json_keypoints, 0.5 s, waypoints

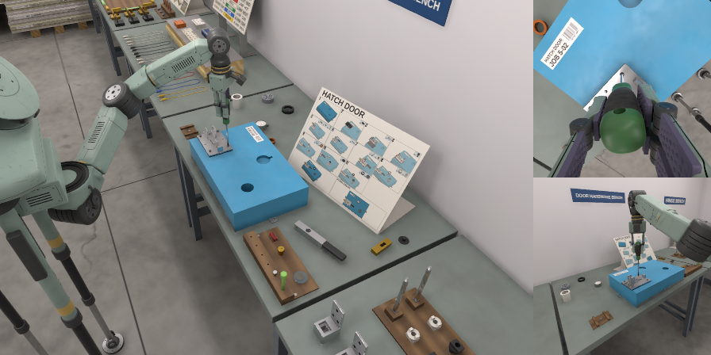R 767 184 264, 1 -1 -100, -74 -67 0, 31. Base. Camera 349 -979 1042, 33 67 -67, 89 -45 0
{"arm": {"points": [766.2, 184.6, 384.3, 786.2, 200.8, 264.4, 748.4, 166.8, 264.2]}, "base": [0.0, 0.0, 0.000]}

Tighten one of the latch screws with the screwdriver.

{"arm": {"points": [767.8, 184.5, 382.3, 777.6, 179.7, 262.3, 758.7, 189.0, 262.2]}, "base": [0.1, 0.0, 0.000]}
